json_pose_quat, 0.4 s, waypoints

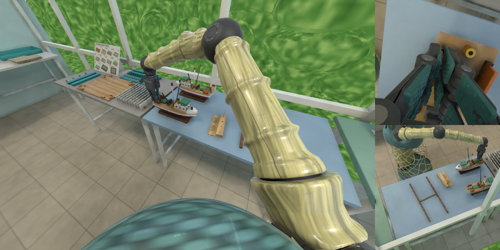R 907 85 920, 1 1 -100, 79 -61 0, 4. Base. Camera 130 -14 1407, 70 -12 -71, -16 -99 0
{"arm": {"position": [0.907, 0.085, 0.920], "rotation": [0.001, -0.898, -0.441, -0.004], "gripper": 0.004}, "base": [0.000, 0.000, 0.000]}

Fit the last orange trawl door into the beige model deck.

{"arm": {"position": [0.907, 0.084, 0.915], "rotation": [0.000, -0.898, -0.441, -0.003], "gripper": 0.000}}
